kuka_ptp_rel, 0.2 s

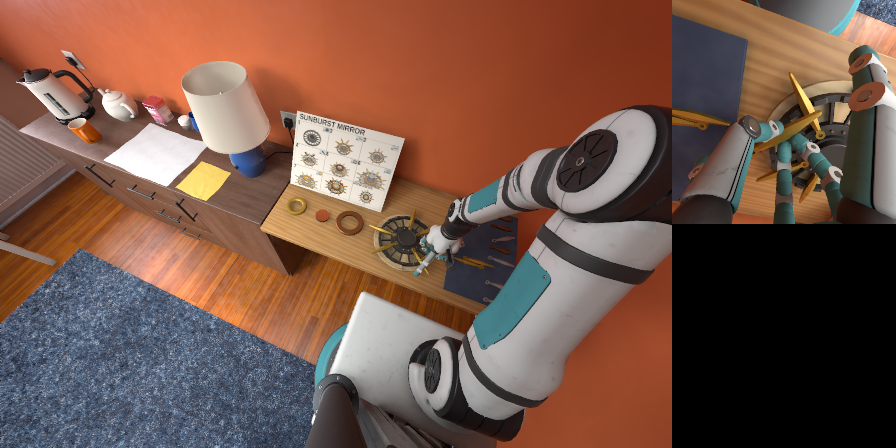R joints -6 25 131 -1 23 -47, 442 36 64, 0 -1 -100, 59 81 -1, 15, tips 0 -15 147, 102 -33 138, 9 13 147, -9 13 146, -102 -33 138. Torso joints 710. Base. Camera 3 214 830, 46 20 -87, 40 -91 0

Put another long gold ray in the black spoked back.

PTP_REL {A1 -8.12, A2 -1.81, A3 4.00, A4 0.38, A5 -2.19, A6 -11.22}
GRIP(0.6)
SET_middle({middle_x 1.2, middle_y -0.6, middle_z -0.3})
SET_ring({ring_x -1.4, ring_y -0.5, ring_z 0.2})
